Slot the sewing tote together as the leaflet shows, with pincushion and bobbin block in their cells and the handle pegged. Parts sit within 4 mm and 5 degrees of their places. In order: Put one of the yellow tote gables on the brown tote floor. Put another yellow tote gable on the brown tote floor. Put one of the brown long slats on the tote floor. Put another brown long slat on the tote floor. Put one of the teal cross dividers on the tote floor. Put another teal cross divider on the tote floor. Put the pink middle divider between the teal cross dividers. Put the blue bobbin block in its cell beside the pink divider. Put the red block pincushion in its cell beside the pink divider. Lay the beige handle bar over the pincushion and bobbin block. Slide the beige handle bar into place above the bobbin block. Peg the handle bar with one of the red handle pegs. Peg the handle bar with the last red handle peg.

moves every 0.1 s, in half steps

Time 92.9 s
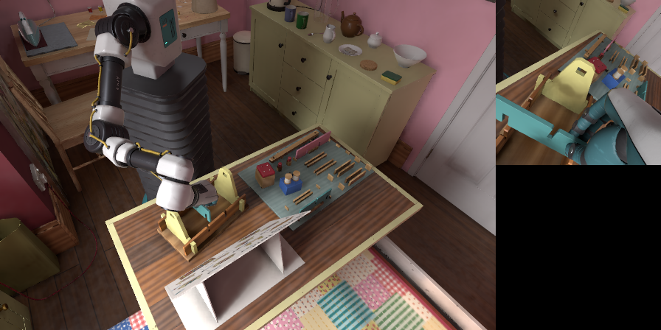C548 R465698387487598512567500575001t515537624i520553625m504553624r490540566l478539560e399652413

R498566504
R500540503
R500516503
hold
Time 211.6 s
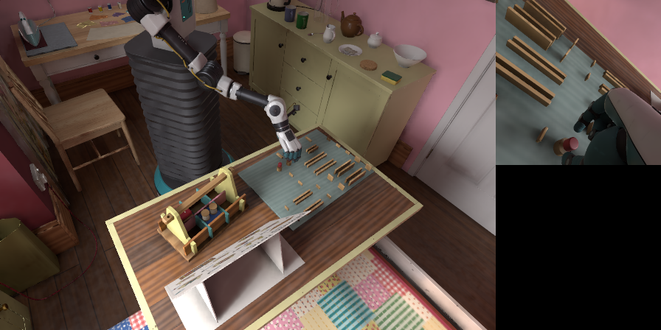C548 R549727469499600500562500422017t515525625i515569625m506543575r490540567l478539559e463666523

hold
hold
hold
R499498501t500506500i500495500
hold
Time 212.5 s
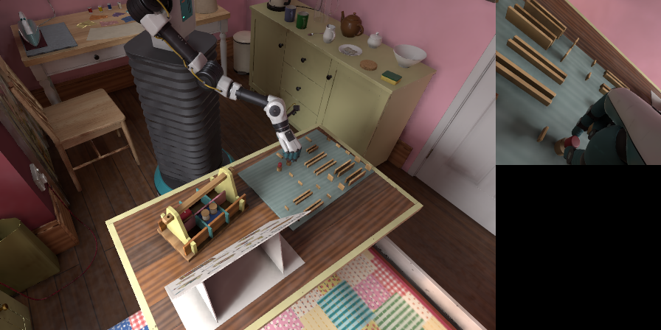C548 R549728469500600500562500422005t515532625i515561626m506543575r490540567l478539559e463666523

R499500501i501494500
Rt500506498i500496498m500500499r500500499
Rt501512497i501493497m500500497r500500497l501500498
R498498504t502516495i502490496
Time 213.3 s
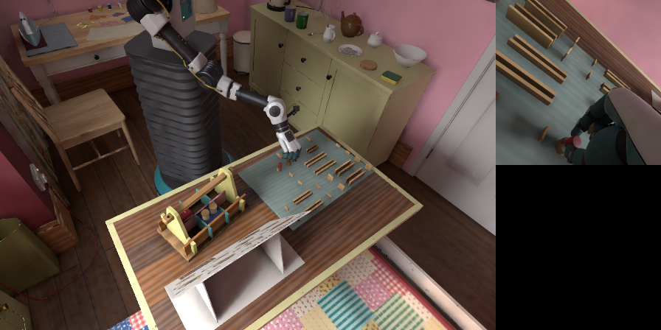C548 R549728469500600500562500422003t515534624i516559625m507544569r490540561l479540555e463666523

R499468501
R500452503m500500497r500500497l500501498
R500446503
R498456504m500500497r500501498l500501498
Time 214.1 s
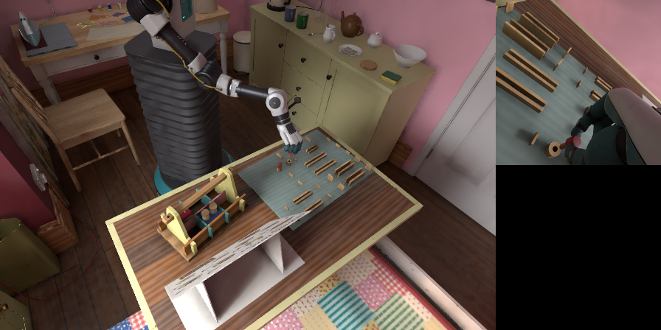C548 R549718469500600500562500422003t515534624i516559625m507545564r490541557l478542551e462667524

R497494500
R481480488
R461466473499498499500r499502499
R440450460499496499500
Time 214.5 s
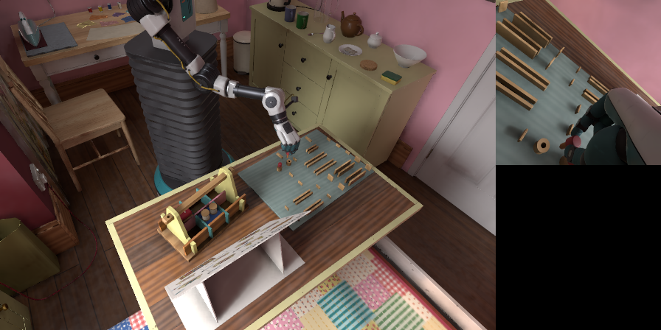C548 R545715467500600500562500422004t515534625i516559626m507545562r490542556l478542551e459669524

R431442453497494500500
R427436448497492500500
R425436447497492500500
R425438447497494500500
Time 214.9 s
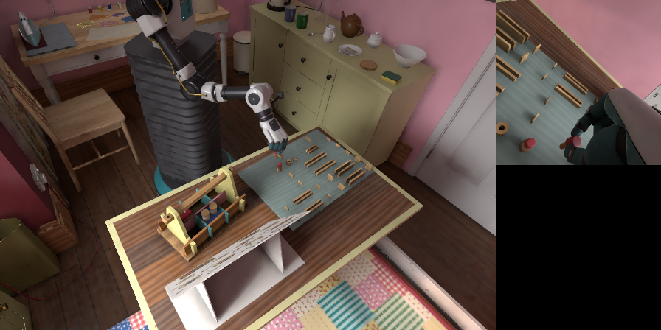C548 R529703455501600497566497425003t515534625i516559626m507545562r489543556l478542550e448674517

R424440445497494500500
R422446444497494500500
R418450442497494500500
R417456441497492500500
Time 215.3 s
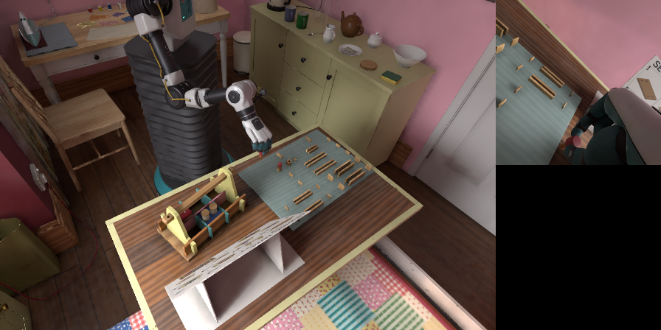C548 R514693443502600495569496428004t515534625i516559626m507545562r489543556l478542550e435676504

R417462441497492500500
R415466439497494500500
R418470442497494500500
R425472447497494500500
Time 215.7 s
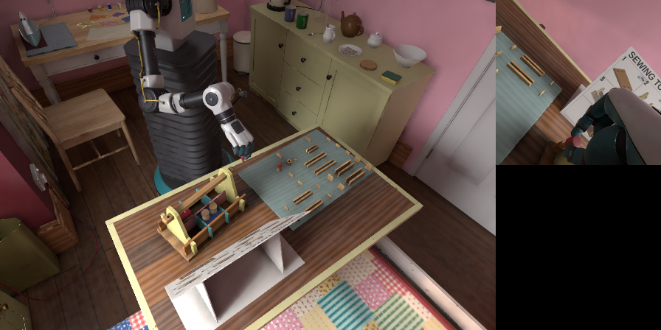C548 R497687431502600493573494432004t515534625i516559626m507545562r489543556l478542550e415671487

R435478454499494501500
R453490467500496500500
R468502481t503512496
R485504492
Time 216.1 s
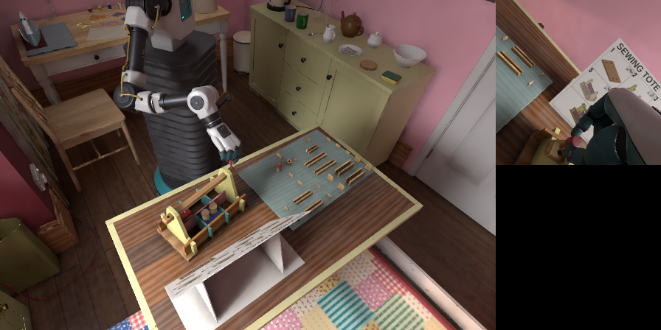C548 R488686425502600493574494433003t516534625i516559626m507545562r489543556l478542550e399661476

hold
hold
hold
hold
R499504499499500501500
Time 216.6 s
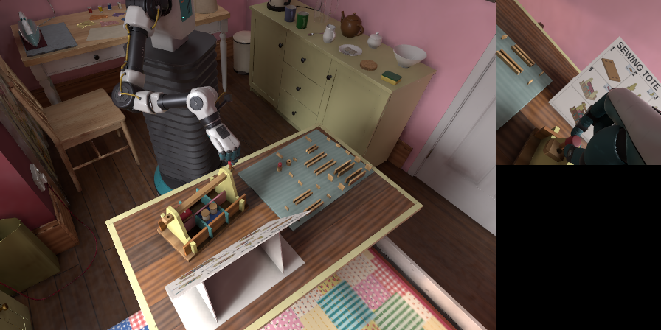C548 R488686424502600493574494433003t517534624i516559626m507545562r489543556l478542550e397660476

R494510497497500503500
R496508498
hold
hold
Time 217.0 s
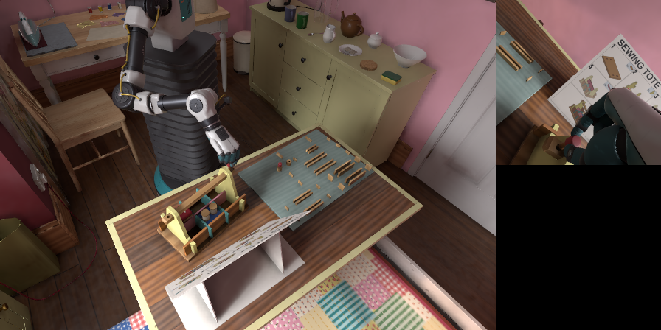C548 R487688424501600492574494433003t517534624i516559626m507545562r489543556l478542550e397661476

hold
hold
hold
R503498503
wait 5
R499498501
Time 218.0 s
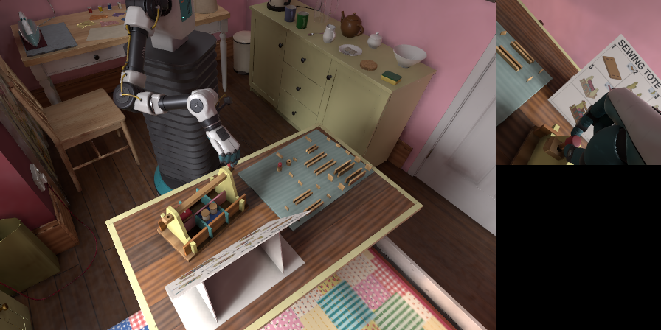C548 R488688424501600492574494434003t517534624i516559626m507545562r489543556l478542550e398661477

R499502501t500512497i501489496
R500506503
R500508503
R501496501
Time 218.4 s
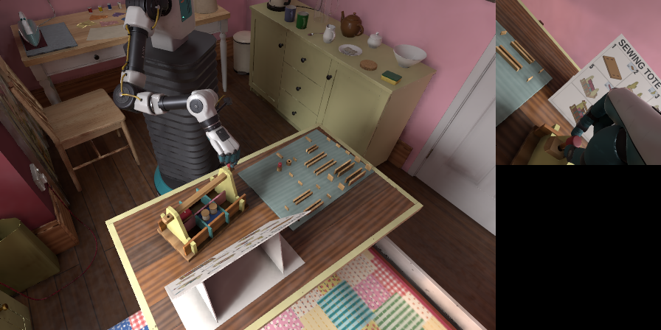C548 R488689424501600491574493434003t516534625i516559625m507545562r489543556l478542550e398661477

R499496501
hold
hold
hold
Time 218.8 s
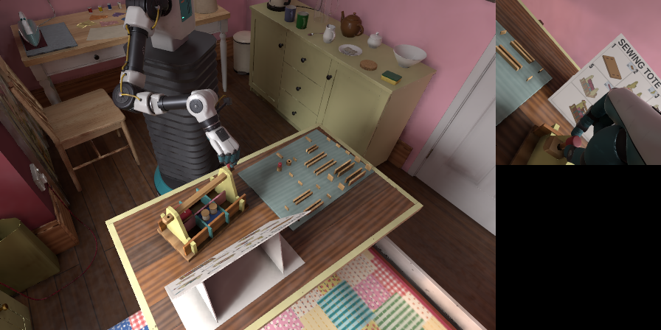C548 R487688424501600492574494433004t516534625i516559625m507545562r489543556l478542550e397661476

hold
R503496503504500502500
R504494504507500504500
hold
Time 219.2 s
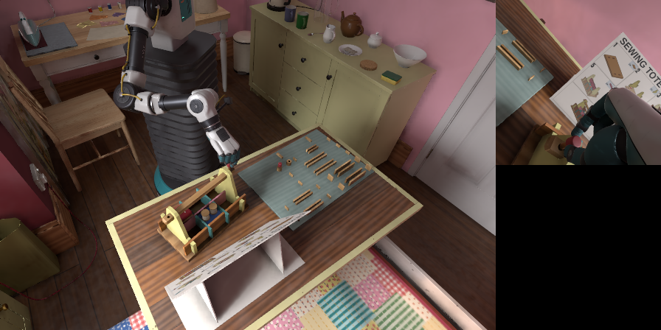C548 R488688424500600494575496433004t516534625i516559625m507545562r489543556l478542550e399661476

hold
hold
hold
R499496501
R500500500503500500500
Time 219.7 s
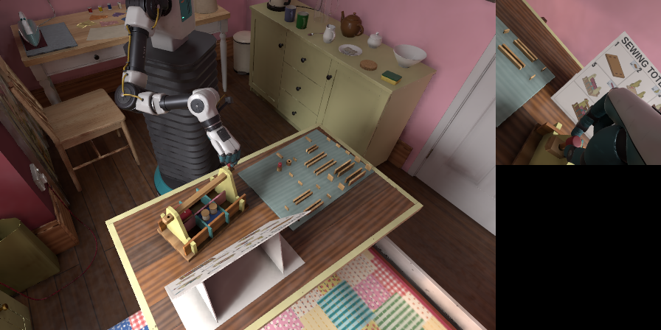C548 R488688424499600495575497433004t516534625i516559625m507545562r489543556l478542550e399661476

R500504500
R501506501500500500500
R500508503
R500508503
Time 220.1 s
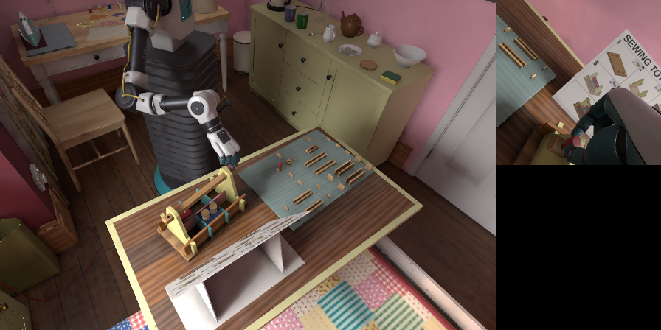C548 R488690424499600496575498433004t516534625i516559625m507545562r489543556l478542550e400662477

R500508503
R500508503
R500508503
R500508503
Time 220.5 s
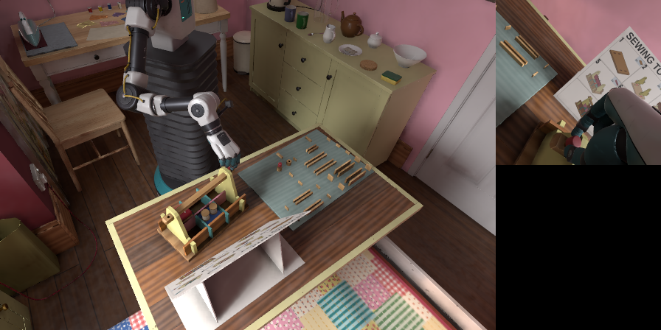C548 R488692424499600496575498433004t516534625i516559625m507545562r489543556l478542550e400663478

R500508503
R500508503
R500508503
R501506501
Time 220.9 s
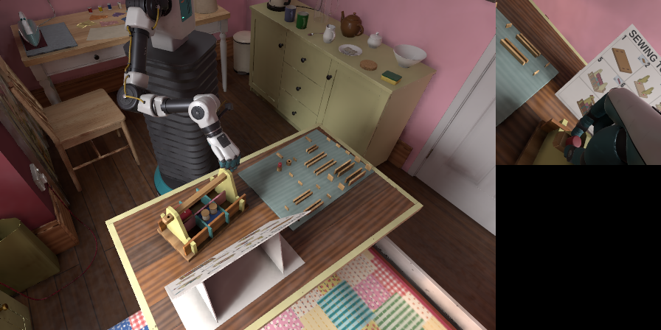C548 R488694424499600496575498433004t516534625i516559625m507545562r489543556l478542550e400664479

hold
hold
R501498501
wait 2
R500498503
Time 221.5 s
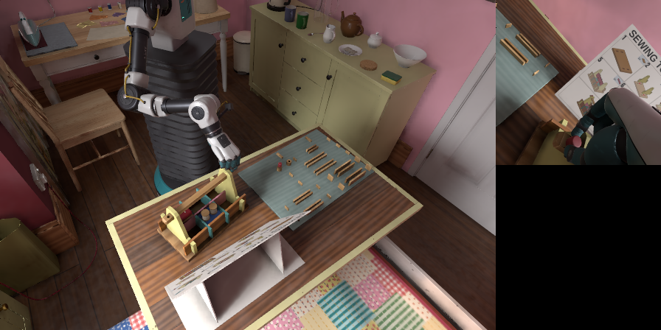C548 R488694424499600496575498433004t515534625i516559625m507545562r489543556l478542550e400664479

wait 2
R499496501t501507498i501493498
Rt500501500i500499500
R500494503t500498500i500502500
R503490503t500496500i500503500
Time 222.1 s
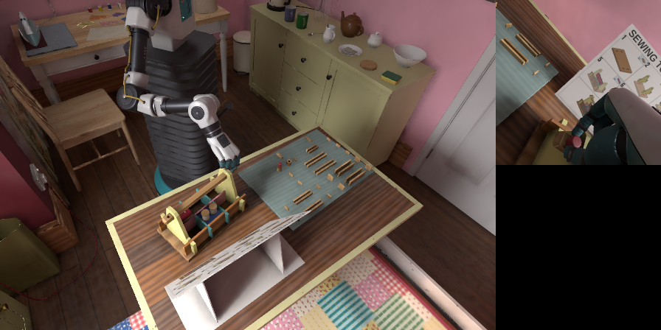C548 R487694424499600496575498433006t515533625i516560626m507545562r489543556l478542550e400664479

R507472507t500492500i499507500m500500502r500499501l500499501
R517458515500502500500t500492500i499508500l501497503
R541478532501504499500m500499507r500498506l500499504
R566510550501506499500t500499499i500502500m500497506r500499504l501498504
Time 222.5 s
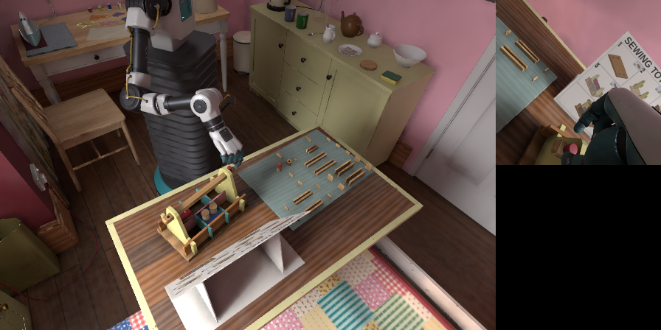C548 R491689426499600496574498432018t515524625i515569625m507545566r490542558l478540553e405665480

R580536562503508500500m500499506r500498506l501499505
R582542563501508501500m499501504r500499505
R577546562501508501500m499501504l500501503
R576546560500508500500m500500502r500500502l500500502
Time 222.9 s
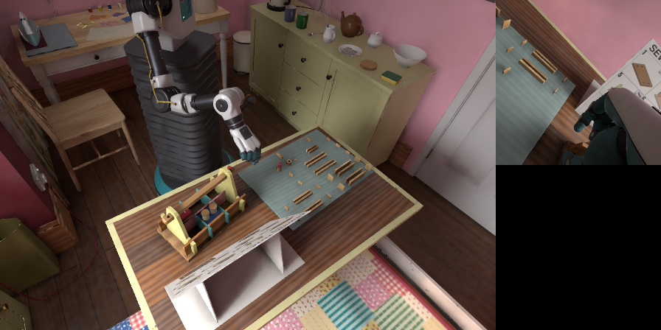C548 R507698438499600498570499428017t515525624i515569626m506544572r490540565l479539558e426675497

R575546559501508499500m500500502
R576546560501508499500
R576546560501508499500
R576544560500508500500
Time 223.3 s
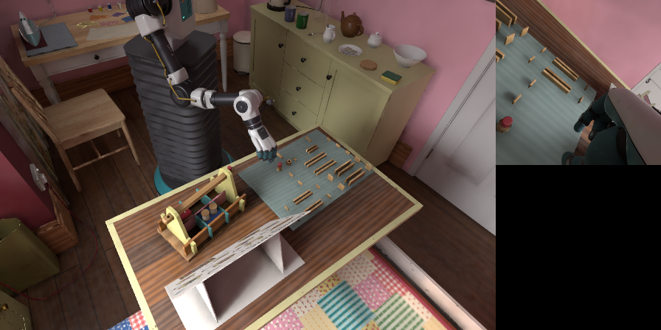C548 R522708450499600500566500425017t515525624i515569626m506544574r490540566l478539560e441676511

R568540554499506499500
R559534548500506497500
R547528538
R536520529501504499500
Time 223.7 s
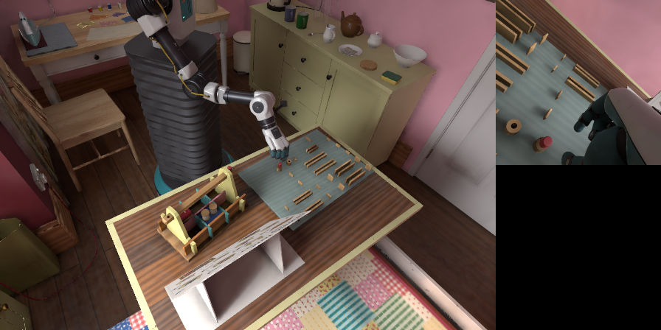C548 R534715458500600500563500422017t515525624i515569626m506544574r490540566l478539560e451674519

R519510518
hold
hold
hold
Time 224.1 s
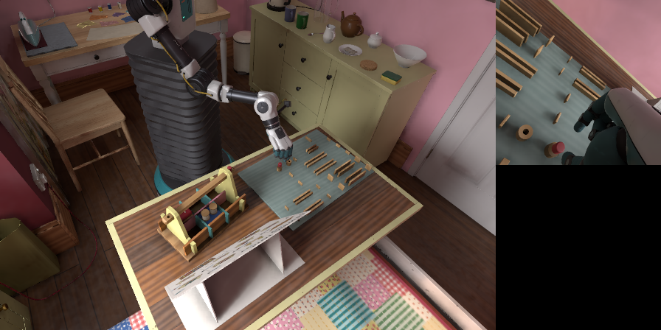C548 R538717461500600501562500421017t515525624i515569626m506544574r490540566l478539560e453672520

hold
hold
R496498501
hold
hold
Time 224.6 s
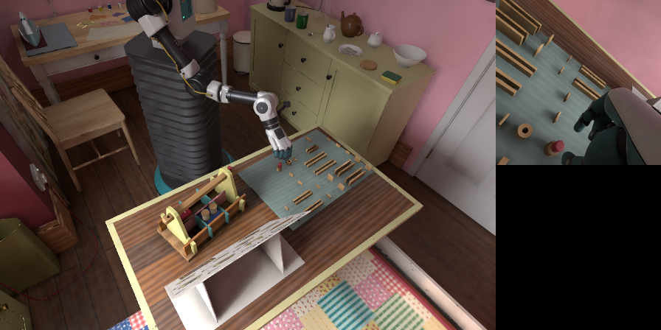C548 R537717461500600501562500421017t515525624i515569626m506544574r490540566l478539560e453673520

hold
R501520501
R504542502
R504550502
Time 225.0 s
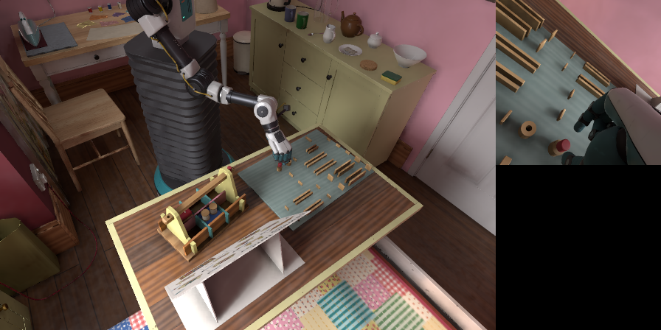C548 R538723461500600501562501421017t515525624i515569626m506544574r490540566l478539560e453672520

R501536501
R499520501
hold
hold
hold
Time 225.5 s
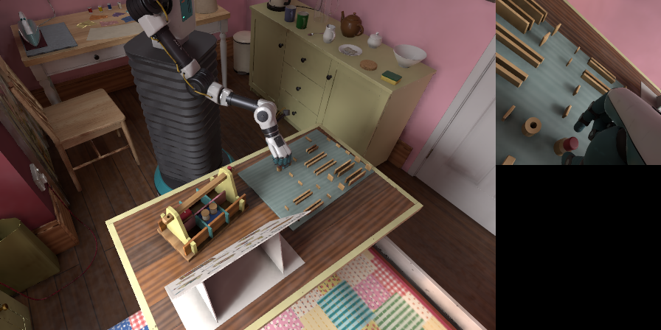C548 R538727461500600500562500421017t515525624i515569626m506544574r490540566l478539560e453672520

R500496503
hold
R501496504
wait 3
Rt500504500i500494500
R500498503
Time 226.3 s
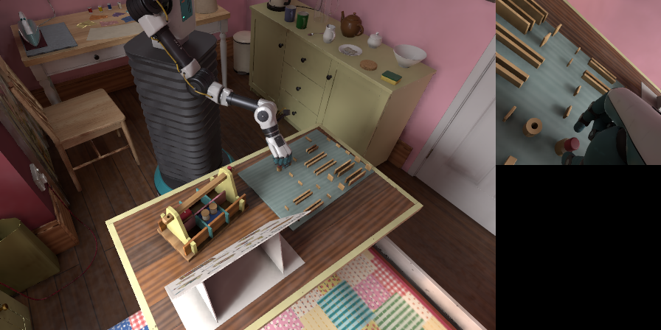C548 R538727461500600501562500421015t515526624i515568626m506544574r490540566l478539560e454672520

Rt499504500i500494500
R500500503t500504500i501494500
Ri501494500
R499500501t500503500i501494500
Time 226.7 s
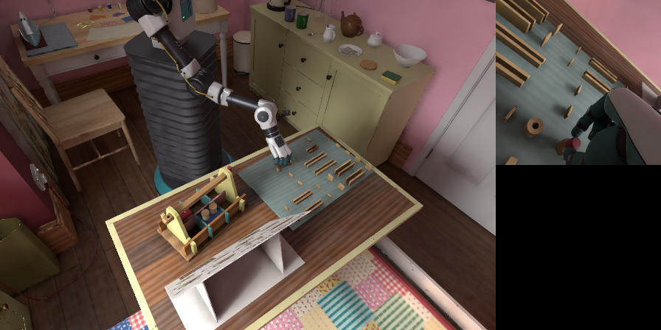C548 R538728461500600500562500422006t515531624i516560626m506544574r490540566l478539560e454672520

Rt500504500i501494500
Rt500502499i500496498
R499498501t501506498i501493497m500500498r500500498l501501498
Rt501510497i501490496m500500497r500500497
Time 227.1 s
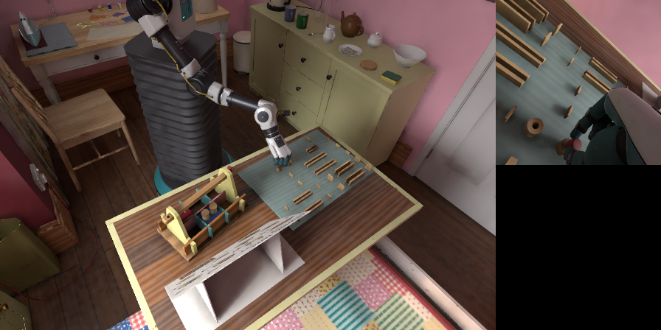C548 R538728461500600501562500422004t515531624i516557625m506544574r490540565l479539559e454672520

Ri501491497m500500497l501501497
Rt501510497m500500497r500500497
Rt501511497i502491497m500500497r500500497l500500498
Rm500500497r500500497l500500498
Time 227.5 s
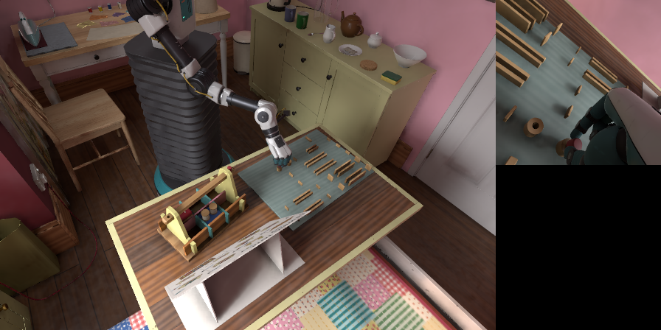C548 R539728461500600501562500421003t515532624i516556625m506544570r490540562l479540556e454672520

Ri502490496m500500497r500500497l500500498
R497498503m500500497r500501497l500501498
Rm500500497r500501497l500501498
hold
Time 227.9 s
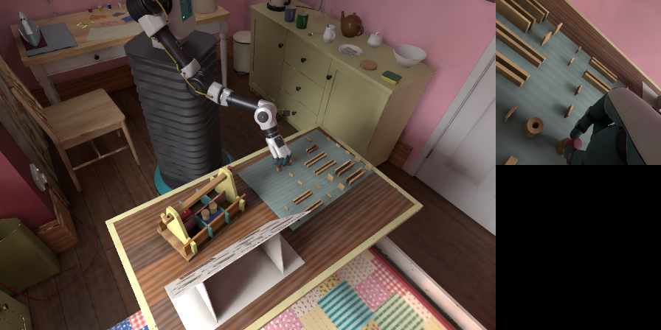C548 R538728461500600500562500421003t515532624i517556625m506544566r490541558l478541553e454672520

Rm500500497r500501498l500501498
hold
hold
R499478501m500501499r500502499
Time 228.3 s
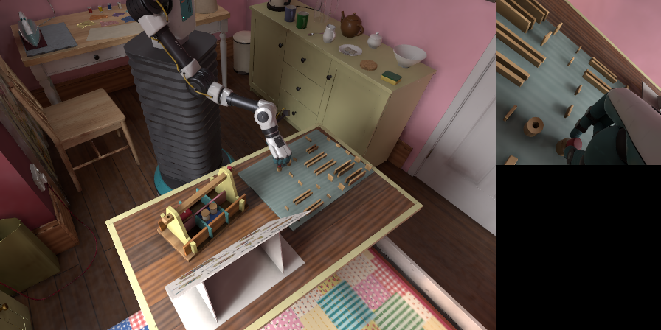C548 R538728461500600501562500421003t516533624i517556625m506544563r490542556l478542551e454672520

R499458501
R499442501
R497446503i500494498
R499464501i500495499
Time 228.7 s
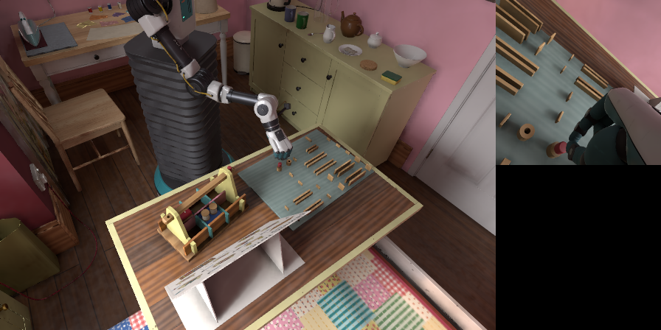C548 R538719461500600500562500421000t516539622i517550623m506545562r490543555l478542551e453672520

R500484503
Rt499499502i499502502m500498512r500497511l501497509
Rt499500502i500501502
Rt499502501i500500501
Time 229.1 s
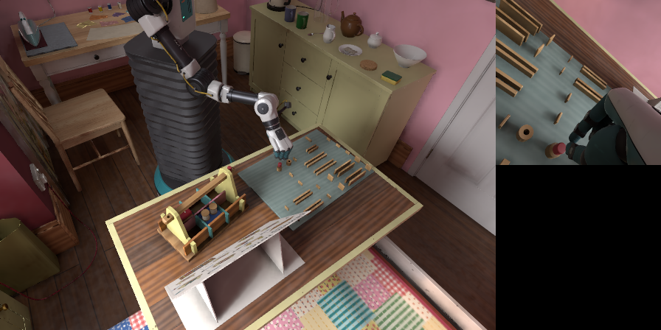C548 R538718461500600501562500421000t515538624i517552626m506543573r490540565l479539559e453672520

Rt500492500i499509500
R499500501t500487500i498520501
R499506501i498516500
R499508501
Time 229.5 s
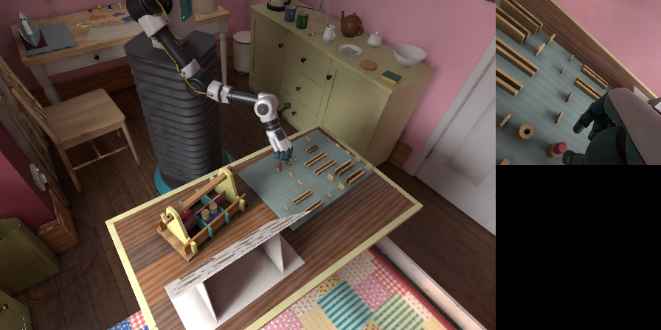C548 R538719461500600501562500422015t515526624i515568626m506543574r490540566l479539560e453672520

R499508501
R497506503
R497506503
R500506503
